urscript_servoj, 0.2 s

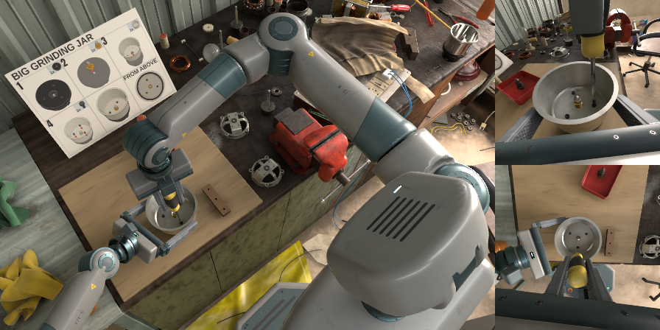R joints 96 7 -94 102 -84 85 -74, 508 82 212, -1 1 -100, -21 -98 0, 32. L joints 55 52 -84 110 -73 25 -53, 541 76 70, 15 -85 -50, -98 -17 0, 121. Torso joints 698. Base. Camera 109 201 1080, 35 -33 -88, -68 -73 0
servoj([1.6835, 0.1211, -1.6492, 1.7727, -1.4689, 1.4773, -1.2887]) # right
rq_move(192) # right
servoj([0.9588, 0.9162, -1.4615, 1.9152, -1.2663, 0.4442, -0.9276]) # left
rq_move(13) # left
set_torso([0.698])
set_base([0.000, 0.000, 0.0000])

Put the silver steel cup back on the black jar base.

servoj([1.6739, 0.1142, -1.6369, 1.7678, -1.4798, 1.5016, -1.9390]) # right
rq_move(255) # right
servoj([0.9597, 0.9153, -1.4614, 1.9141, -1.2641, 0.4465, -0.9272]) # left
rq_move(32) # left
set_base([0.000, 0.000, -0.0003])
